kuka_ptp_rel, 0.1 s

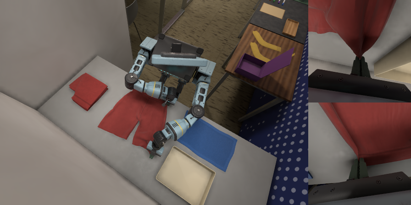R joints 130 -2 -96 107 -87 83 -72, 343 90 795, -1 0 -100, 2 -100 0, 3. L joints 124 14 -88 49 68 -65 -142, 796 158 835, 53 0 -85, 1 100 1, 2. Torso joints 279. Base. Camera 871 171 1907, -40 -16 -90, -45 89 4

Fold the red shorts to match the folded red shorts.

R: PTP_REL {A1 0.17, A2 0.28, A3 0.20, A4 0.20, A5 0.20, A6 0.14, A7 -0.09}
R: GRIP(3.5)
L: PTP_REL {A1 0.25, A2 0.09, A3 0.10, A4 0.22, A5 0.06, A6 -0.32, A7 0.02}
L: GRIP(3.4)
